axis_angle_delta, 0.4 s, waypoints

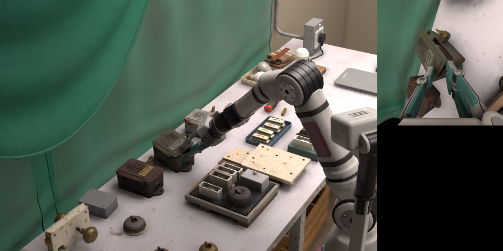R 942 -79 92, 71 5 -70, -64 -36 -68, 25. Camera -75 1382 1236, 49 -70 -51, -83 -56 -3

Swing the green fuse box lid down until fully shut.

position: -0.6 0.0 -0.9; rotation: 0.69 -0.16 -0.71 1.5; gripper: 2.5
